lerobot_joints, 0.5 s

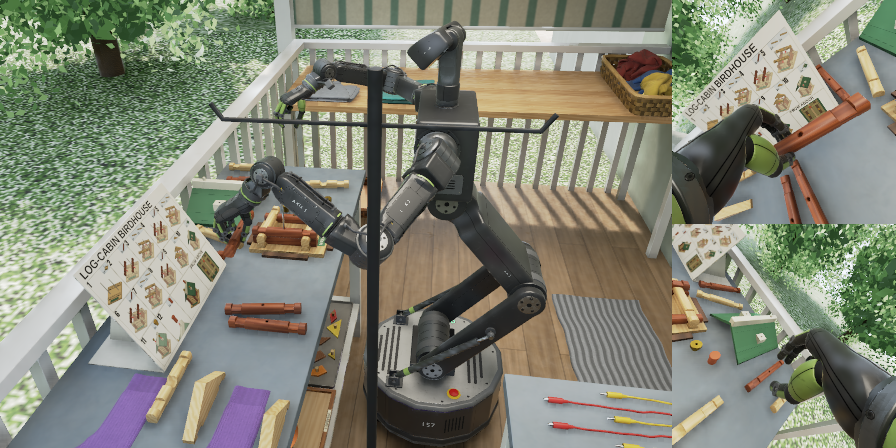R joints 84 61 -68 103 84 -56 9, 550 -218 234, 19 15 -97, 81 54 24, 36, tips 15 21 125, 24 72 125, 7 73 125, -10 41 66, -21 39 60. L joints 49 59 -19 94 58 -88 15, 531 433 185, 0 1 -100, -100 -5 0, 18, tips 15 -30 124, 24 -63 125, 7 -64 125, -10 -43 56, -22 -41 51. Torso joints 385. Base. Camera 59 1535 942, 16 -83 -53, -98 -17 -3
{"right_j1.pos": 83.8, "right_j2.pos": 60.6, "right_j3.pos": -67.7, "right_j4.pos": 102.8, "right_j5.pos": 83.9, "right_j6.pos": -56.4, "right_j7.pos": 9.4, "right_grip.pos": 37, "right_thumb_x.pos": 15.5, "right_thumb_y.pos": 21.5, "right_thumb_z.pos": 124.6, "right_index_x.pos": 23.6, "right_index_y.pos": 72.3, "right_index_z.pos": 125.3, "right_middle_x.pos": 6.5, "right_middle_y.pos": 72.6, "right_middle_z.pos": 124.9, "right_ring_x.pos": -9.8, "right_ring_y.pos": 40.7, "right_ring_z.pos": 65.6, "right_little_x.pos": -21.4, "right_little_y.pos": 38.7, "right_little_z.pos": 59.9, "left_j1.pos": 48.8, "left_j2.pos": 59.1, "left_j3.pos": -18.9, "left_j4.pos": 93.5, "left_j5.pos": 57.5, "left_j6.pos": -87.9, "left_j7.pos": 14.7, "left_grip.pos": 19, "left_thumb_x.pos": 14.7, "left_thumb_y.pos": -30.5, "left_thumb_z.pos": 123.6, "left_index_x.pos": 23.9, "left_index_y.pos": -63.5, "left_index_z.pos": 125.2, "left_middle_x.pos": 6.9, "left_middle_y.pos": -63.7, "left_middle_z.pos": 124.7, "left_ring_x.pos": -10.1, "left_ring_y.pos": -43.4, "left_ring_z.pos": 55.8, "left_little_x.pos": -21.8, "left_little_y.pos": -41.5, "left_little_z.pos": 50.9, "t1.pos": 385.5, "forward.pos": 0.0, "left.pos": 0.0, "turn_left.pos": 0.0}

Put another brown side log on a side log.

{"right_j1.pos": 83.8, "right_j2.pos": 60.6, "right_j3.pos": -67.7, "right_j4.pos": 102.8, "right_j5.pos": 83.9, "right_j6.pos": -56.4, "right_j7.pos": 9.4, "right_grip.pos": 38, "right_thumb_x.pos": 15.5, "right_thumb_y.pos": 21.5, "right_thumb_z.pos": 124.6, "right_index_x.pos": 23.6, "right_index_y.pos": 71.8, "right_index_z.pos": 125.3, "right_middle_x.pos": 6.5, "right_middle_y.pos": 73.0, "right_middle_z.pos": 124.8, "right_ring_x.pos": -9.8, "right_ring_y.pos": 40.7, "right_ring_z.pos": 64.9, "right_little_x.pos": -21.2, "right_little_y.pos": 38.7, "right_little_z.pos": 59.9, "left_j1.pos": 56.3, "left_j2.pos": 52.1, "left_j3.pos": -21.6, "left_j4.pos": 89.5, "left_j5.pos": 66.9, "left_j6.pos": -90.3, "left_j7.pos": -3.6, "left_grip.pos": 3, "left_thumb_x.pos": 17.8, "left_thumb_y.pos": -55.5, "left_thumb_z.pos": 114.7, "left_index_x.pos": 22.1, "left_index_y.pos": -50.5, "left_index_z.pos": 120.6, "left_middle_x.pos": 5.9, "left_middle_y.pos": -51.8, "left_middle_z.pos": 119.9, "left_ring_x.pos": -10.2, "left_ring_y.pos": -43.6, "left_ring_z.pos": 55.6, "left_little_x.pos": -21.4, "left_little_y.pos": -41.5, "left_little_z.pos": 50.9, "t1.pos": 385.5, "forward.pos": 0.0, "left.pos": 0.1, "turn_left.pos": 0.0}
